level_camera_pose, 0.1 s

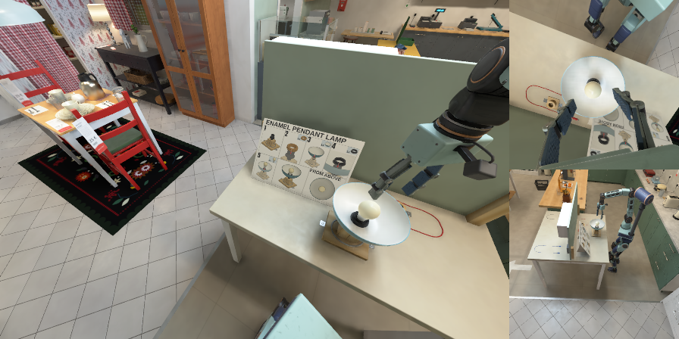R 356 355 258, 0 100 2, -99 1 -12, 84. Base. Head 48 47. Camera 670, 0 73 68, 100 0 0
R589589314500600502401501488084 B500500500 E500500

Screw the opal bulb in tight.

R588585313500600501401500488084
